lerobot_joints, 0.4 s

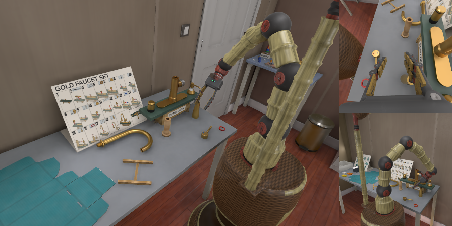R joints 27 6 33 100 36 69 30, 463 -52 149, -5 64 -76, 98 16 7, 57. Torso joints 111. Base. Camera -162 857 818, 57 -59 -57, -67 -74 9
{"j1.pos": 27.4, "j2.pos": 6.3, "j3.pos": 33.4, "j4.pos": 99.7, "j5.pos": 35.9, "j6.pos": 69.0, "j7.pos": 29.8, "grip.pos": 43, "t1.pos": 111.1, "forward.pos": 0.0, "left.pos": 0.0, "turn_left.pos": 0.0}

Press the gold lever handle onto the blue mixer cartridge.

{"j1.pos": 17.4, "j2.pos": -6.9, "j3.pos": 37.4, "j4.pos": 114.9, "j5.pos": 26.5, "j6.pos": 47.8, "j7.pos": 39.0, "grip.pos": 43, "t1.pos": 111.1, "forward.pos": -0.1, "left.pos": 0.0, "turn_left.pos": 0.0}
